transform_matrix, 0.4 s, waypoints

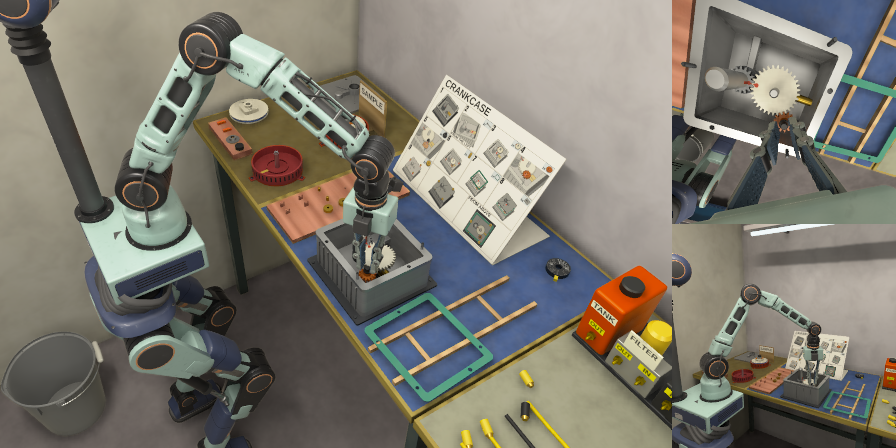R 378 -344 116, 1 0 -100, 55 -84 0, 19. Base. Camera -132 -1036 1061, 38 61 -70, 85 -53 0
matrix: 0.837 0.547 0.007 0.378 0.547 -0.837 0.000 -0.344 0.005 0.004 -1.000 0.116; gripper: 0.019
base: 0.000 0.000 0.000

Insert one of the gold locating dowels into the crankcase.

matrix: 0.837 0.548 -0.006 0.388 0.548 -0.837 0.001 -0.313 -0.004 -0.004 -1.000 0.170
